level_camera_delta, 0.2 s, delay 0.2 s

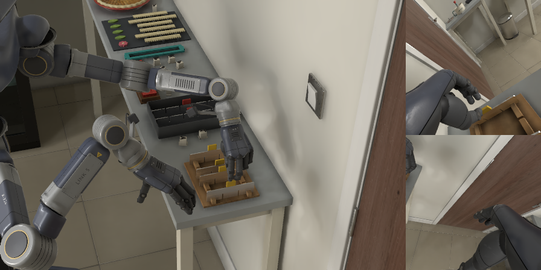R -72 1104 1153, 0 100 0, 99 0 -10, 96, tips 15 -12 123, 21 106 124, 4 106 125, -13 107 122, -28 104 102. L 97 1250 1417, 3 100 -9, -30 9 95, 13, tips 15 -33 124, 24 -61 126, 7 -61 125, -10 -40 66, -21 -39 59. Base. Camera 1350, 1 62 79, 100 -1 0

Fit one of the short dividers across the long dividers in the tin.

R500500500500500500500 L500500502500500500500t499499500i500501500m500500500r500500500l500500500 B500500500
